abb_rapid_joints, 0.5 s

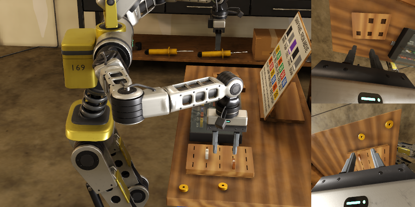R joints 116 81 -113 106 -85 91 -58, 385 -412 124, 1 1 -100, -99 13 0, 46. L joints 109 60 -101 94 -81 94 -154, 460 327 168, 0 0 -100, -13 -99 0, 39. Torso joints 429. Base. Camera 160 -1653 913, 2 89 -46, 100 -2 0
T_ROB_R: MoveAbsJ [115.6,80.8,-112.7,105.5,-85.1,90.9,-58.4], vmax, fine, tool0;
T_ROB_R: g_MoveTo 45.5;
T_ROB_L: MoveAbsJ [108.6,59.7,-101.1,93.8,-80.5,94.3,-154.0], vmax, fine, tool0;
T_ROB_L: g_MoveTo 38.7;
Set_torso [428.6];
Set_base [0.0,0.0,0.0];

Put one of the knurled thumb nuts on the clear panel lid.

T_ROB_R: MoveAbsJ [106.1,82.1,-116.4,101.9,-90.0,79.0,-63.1], vmax, fine, tool0;
